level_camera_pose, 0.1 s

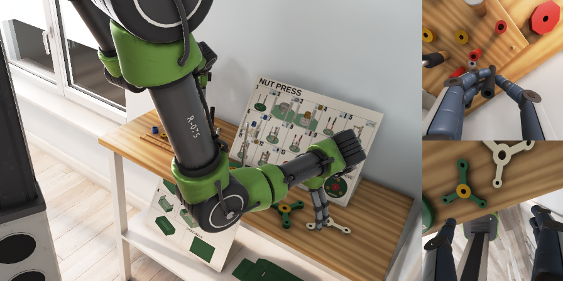R 277 671 735, 0 100 0, 63 0 -78, 126, tips 0 -75 146, 12 74 147, -12 74 147. L -4 684 1303, 0 100 0, -11 0 99, 6, tips 0 11 145, 12 -12 146, -12 -13 146. Base. Camera 770, 4 55 84, 100 -7 0
R569668434500600500563500422126t500500500i500500500m500500500 L499671576500600500489500599006t500500500i500500500m500500500 B500500500

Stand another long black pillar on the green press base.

L501660570500600500494500600000t500489496i500508497m500511496
